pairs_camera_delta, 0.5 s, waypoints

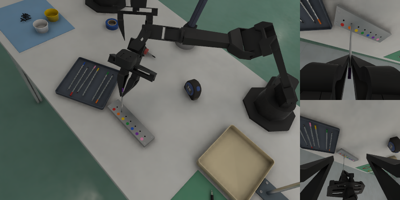R -56 -223 779, -6 92 38, 99 -1 17, 66. L -87 -20 689, -38 88 29, 89 43 -13, 4. Camera 713, 14 -53 -84

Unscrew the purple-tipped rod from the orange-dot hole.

R: position x=+0 y=+0 z=+0 rotation rx=+0.1 ry=-0.1 rz=+0.0 | L: position x=+2 y=-8 z=-8 rotation rx=-4.6 ry=+19.1 rz=+28.5 grip=+15
